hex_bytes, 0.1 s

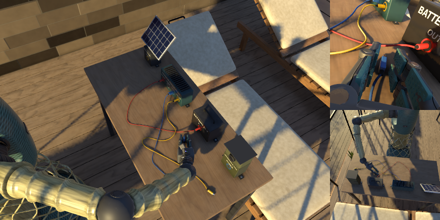R 115 1247 708, 2 34 94, 100 1 -2, 26. Base. Camera 1277, 1 81 59, 100 -1 0

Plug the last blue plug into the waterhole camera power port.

8067FE7FE800800800FF5800800800
